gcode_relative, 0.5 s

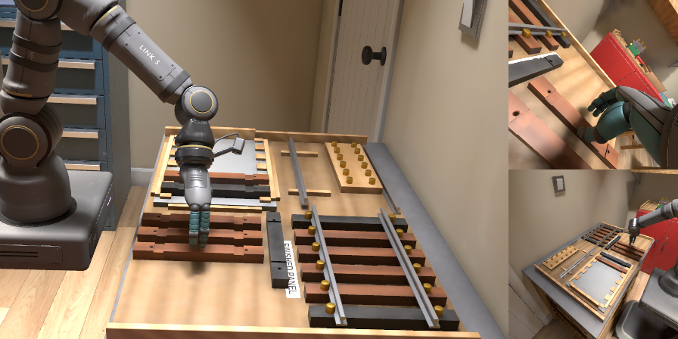R 383 -178 63, 0 0 -100, 2 -100 0, 32, tips 13 17 105, 18 62 105, 3 62 105. Base. Camera 406 -1036 578, 6 91 -41, 100 -4 6

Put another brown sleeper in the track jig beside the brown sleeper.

G91 G1 X0.1 Y1.2 Z-20.6 A0.0 B0.0 C-0.5 S32.1
